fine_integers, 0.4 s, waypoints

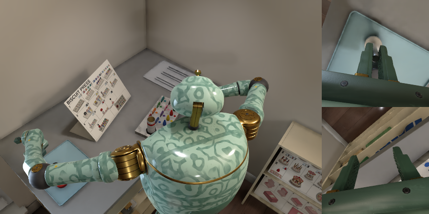R 365 -225 105, 1 0 -100, -6 100 0, 58. L 449 619 83, 18 17 -97, 69 -72 0, 11. Base. Camera -416 314 1215, 63 -26 -73, -37 -93 2
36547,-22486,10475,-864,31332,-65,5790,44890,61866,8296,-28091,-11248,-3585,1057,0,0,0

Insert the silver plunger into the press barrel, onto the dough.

36458,-22554,10516,-904,31347,-60,5789,44724,58708,14296,-28008,-11361,-3637,0,11,-55,-5
